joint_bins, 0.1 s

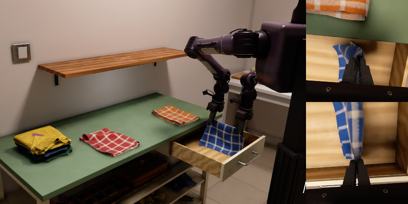R joints 75 2 -120 94 -58 -20 146, 319 45 807, 5 5 -100, 58 -82 -2, 4. L joints 80 25 -121 87 -57 -19 8, 474 155 806, 15 13 -98, 58 -82 -2, 8. Torso joints 813. Base. Camera -1096 868 1492, 92 -21 -33, -21 -98 4

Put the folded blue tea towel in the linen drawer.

128 133 126 128 131 129 123 5 126 123 129 121 128 130 128 14 128 128 128 128
